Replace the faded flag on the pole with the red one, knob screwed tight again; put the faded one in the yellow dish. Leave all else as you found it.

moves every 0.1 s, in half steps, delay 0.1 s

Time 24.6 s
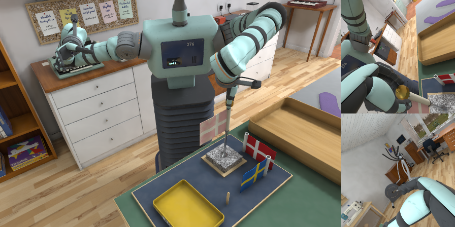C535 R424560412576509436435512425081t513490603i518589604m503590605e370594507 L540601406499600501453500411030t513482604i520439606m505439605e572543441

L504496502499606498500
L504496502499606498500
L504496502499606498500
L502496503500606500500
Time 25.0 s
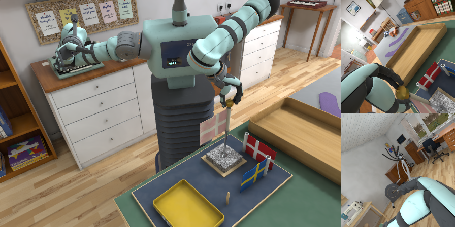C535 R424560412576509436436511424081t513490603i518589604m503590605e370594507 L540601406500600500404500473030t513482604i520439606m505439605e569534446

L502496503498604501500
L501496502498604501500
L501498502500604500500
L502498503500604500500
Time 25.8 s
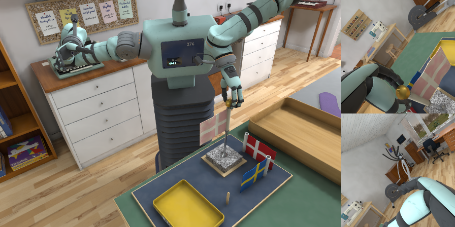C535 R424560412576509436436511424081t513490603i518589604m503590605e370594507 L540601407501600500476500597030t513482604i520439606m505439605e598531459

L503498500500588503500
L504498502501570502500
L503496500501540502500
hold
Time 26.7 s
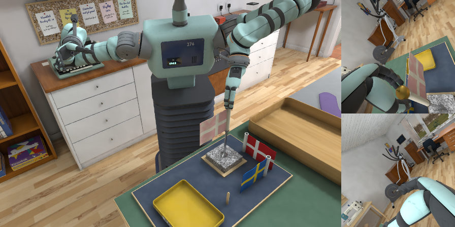C535 R424560412576509436435511424081t513490603i518589604m503590605e370594507 L540601406500600500529500596029t513482604i520441606m505440606e610537464

Lt500495500i500506500m500506500
Lt500495500m500506500
L502498503500498500500t500500499i500501500m500506500
L502498503500494500500t500497499i500504499m500502499
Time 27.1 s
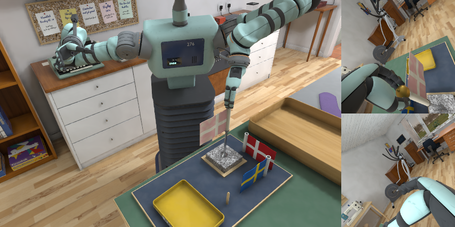C535 R424560412576509436435511424081t513490603i518589604m503590605e370594507 L540601406500600500528500596020t513478605i520445606m505445606e610537464

L502498503500482500500t501491497i499507498m500504497
L501498504500464500500t501484496i499510497m500507496
L501498504500434500500t502482495i498510497m499508497
L501498502500408500500
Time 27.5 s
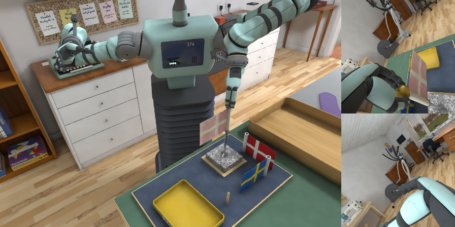C535 R425560412576509436435511424081t513490603i518589604m503590605e370594507 L540601406500600501507499600018t512477604i520446606m506446605e605534461

L501498502499394498500t502484496
L501496502499392498500
L501498502499392498500t502484495i499510497
L501498502499392498500
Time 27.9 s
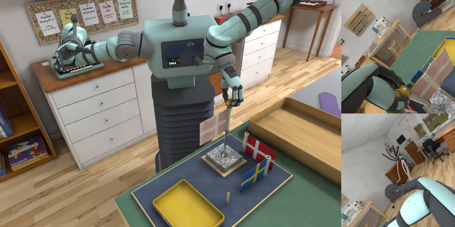C535 R424560412576509436435512425081t513490603i518589604m503590605e370594507 L540601406499600500435499576018t512477604i520446606m505447605e586529453

L501498502499392498500
L503498500500392500500
L503498500500392500500
L502498503500392500500
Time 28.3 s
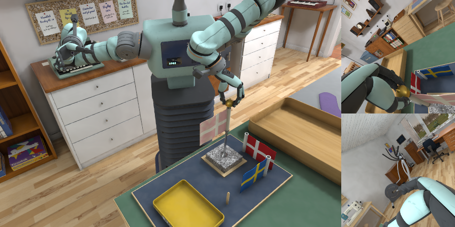C535 R424560412576509436435512425081t513490603i518589604m503590605e370594507 L540601406500600500400500505017t512477604i520447606m505447605e572532447

L502498503500392500500
L503498500500394500500
L503498500500392500500
L504498502500392500500
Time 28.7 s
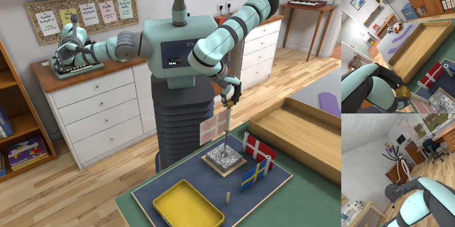C535 R424560412576509436435512425081t513490603i518589604m503590605e370594507 L540601406500600500427500431017t512477604i520447606m505447605e569539443

L504498502500392500500
L504498502500392500500e564556486
L504498502500392503500
L506498501500392503500
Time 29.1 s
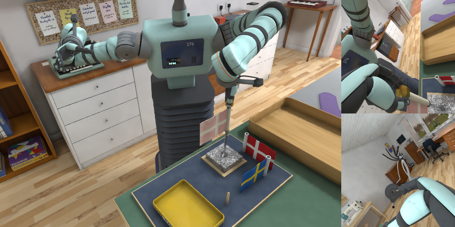C535 R424560412576509436435512424081t513490603i518589604m503590605e370594507 L540601406501600500500500400017t512477604i520447606m505447605e582550440

L504498502500392500500t504484495
L504498502500392500500
L504498502500392503500
L504498502500390503500
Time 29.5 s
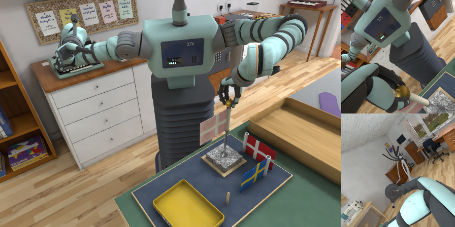C535 R424560412576509436436512424081t513490603i518589604m503590605e370594508 L540601406502600500572499430017t512477604i520447606m505447605e601558446

L505498504500390503500
L505498504500394503500
L502498503500408503500e548484547
L501498502500426503500
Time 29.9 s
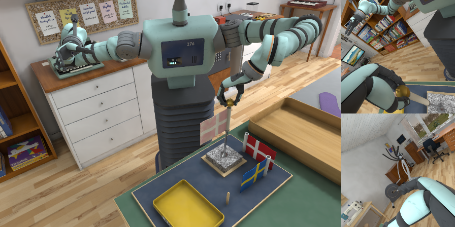C535 R425559412576509436436511424081t513490603i518589604m503590605e370594508 L540601406501600500600499502017t512477604i520446606m505447605e615558457

L502498503500458503500
L501498504498486501500
hold
L502498503
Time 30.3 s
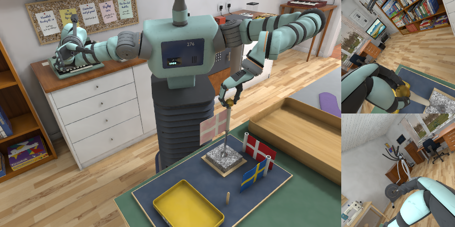C535 R424560412576509436435512424081t513490603i518589604m503590605e370594507 L540601406500600500596500528017t512477604i520446606m505447605e617556460

Lt503488497i498508498m500505498
Lt501496499i499503499m500502499
Lt500501500i500499500m500499500
L502498503500504500500t500501500m500499500
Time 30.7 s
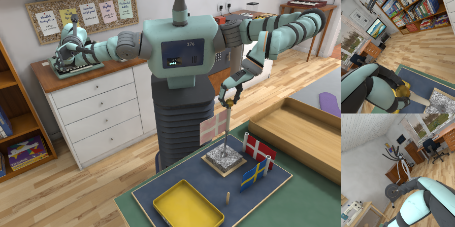C535 R425560412576509436435511424081t513490603i518589604m503590605e370594507 L540601406500600500596500528019t512478604i520445606m504446605e617556460

L502496503500510500500t500502500i500498500m500498500
L502496503500524500500t500502500i500498500m500498500
L502498503500542500500t500506500i500493500m500494500
L503498500500570500500t500504500i500495499m500493499
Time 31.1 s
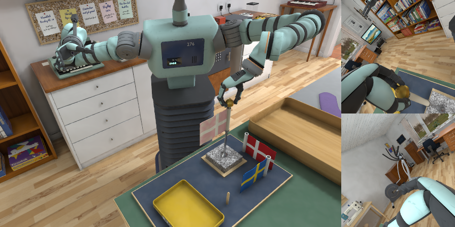C535 R425559412576509436435511424081t513490603i518589604m503590605e370594507 L540601406500600500600500510025t512480604i520442606m504443606e615557457

L501498502500594500500t501502500m501494499
L498498501500604500500m501498500
L498498501500606500500
L500496503500606500500
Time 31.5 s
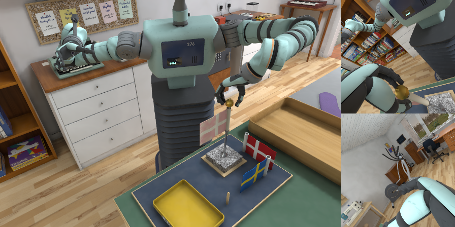C535 R425560412576509436435511425081t513490603i518589604m503590605e370594507 L540601406500600500579500439032t513483604i520439605m505438605e602558446

L502496503500606500500m500501500
L502498503499606498500
L501498502497606500500
L501496502499606498500
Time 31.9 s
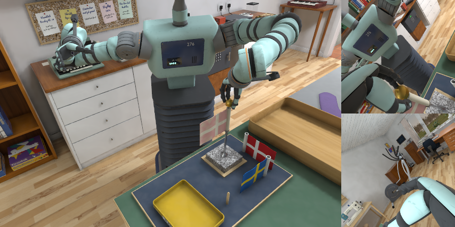C535 R424560412576509436435512425081t513490603i518589604m503590605e370594507 L540601406499600500512500401031t513482604i520438605m505439605e583551440

L502496503499606498500
L502496503499606498500
L505496504499608498500
L505496504497608500500
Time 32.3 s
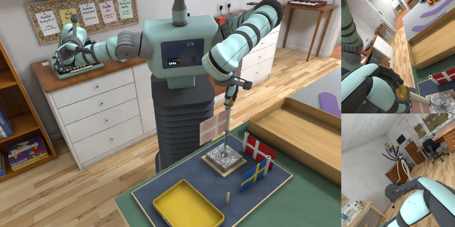C535 R424560412576509436435512424081t513490603i518589604m503590605e370594507 L540601406499600501437500422031t513482604i520438605m505439605e570540442

L504498502497606500500
L504498502499606498500
L502496503500606500500
L501496502500604500500
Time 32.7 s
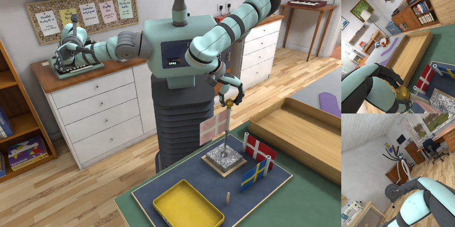C535 R424560412576509436436511424081t513490603i518589604m503590605e370594507 L540601406500600500400500493031t513482604i520438605m505439605e571532447

L501496502498604501500
L502496503498604501500
L502498503500604500500
L501498502501604502500
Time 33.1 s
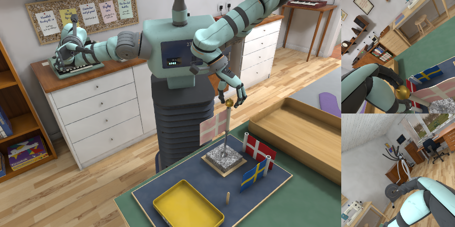C535 R424560412576509436436511424081t513490603i518589604m503590605e370594507 L540601406501600500426501567031t513482604i520438605m505439605e584528453

L501498502501604502500
L504498502501604502500
L504496502500602503500
L504496502500588503500
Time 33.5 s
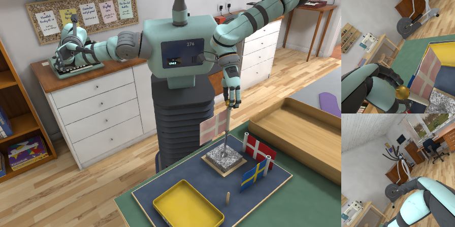C535 R425560412576509436436511424081t513490603i518589604m503590605e370594507 L540601406501600500496500600031t513482604i520438605m505439605e603533461

L503498500500570503500
L503498500501540502500
hold
hold
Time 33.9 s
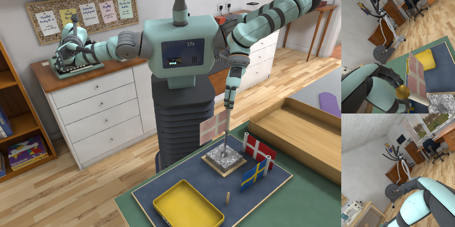C535 R425559412576509436435511424081t513490603i518589604m503590605e370594507 L540601406500600500529500596031t513482604i520438605m505439605e610537464

hold
Lt500498500i500502500m500503500
Lt500496500i500504500m500505500
Lt500496500m500505500
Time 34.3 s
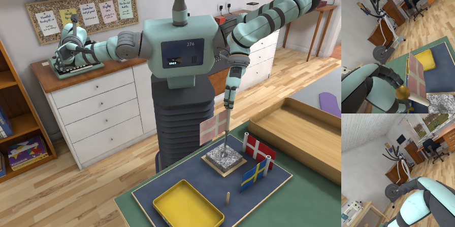C535 R424560412576509436435511424081t513490603i518589604m503590605e370594507 L540601406500600500529500596028t513481604i520440605m505441605e610537464

L501498502t500496500i500504500m500505500
L501498502500496500500t500496500i500504500m500505500
L501498502500492500500i500504500m500505500
L502496503498482501500t500501500i500504500m500500499
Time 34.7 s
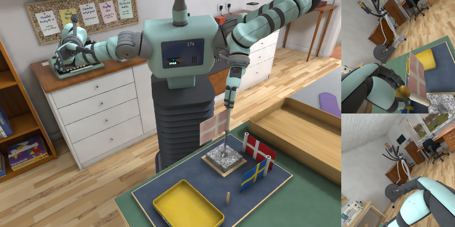C535 R424560412576509436435511424081t513490603i518589604m503590605e370594507 L540601406500600500526500597021t513478605i520444605m505445606e610537464

L502498503500466500500t500499500i499500500m500502499
L501498504500436500500t500493498i499502499m500505498
L501498502500408500500t501487497i499505499m500508498
L501498502499394498500t501484496i499507498m499509497
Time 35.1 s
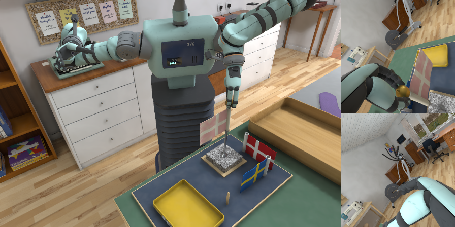C535 R425559412576509436435511425081t513490603i518589604m503590605e370594507 L540601406499600501480499598019t513477604i520445605m506446605e601533459

L501496502499392498500t501484495i499507498
L501496502499392498500t501483495i499507498m499509497
L502498503502392499500t501484495
L502498503500392500500
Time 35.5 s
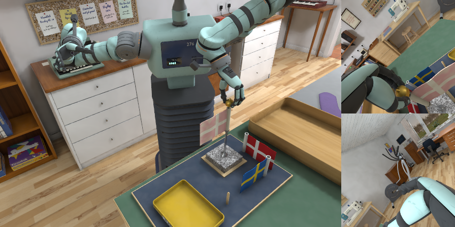C535 R424560412576509436435512425081t513490603i518589604m503590605e370594507 L540601406500600500415499553018t513477604i520446605m505446605e582529452

L504498502499394498500
L504498502499394498500
L502498503500394500500
L502498503500394500500
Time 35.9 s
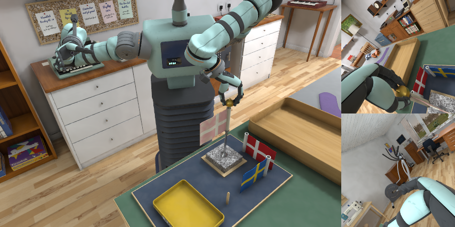C535 R424560412576509436435512425081t513490603i518589604m503590605e370594507 L540601406500600500403500474018t513477604i520447605m505447605e570533446

L504498502500396500500
L503498500500396500500
L501498502500396500500
L502498503498394501500e548552481
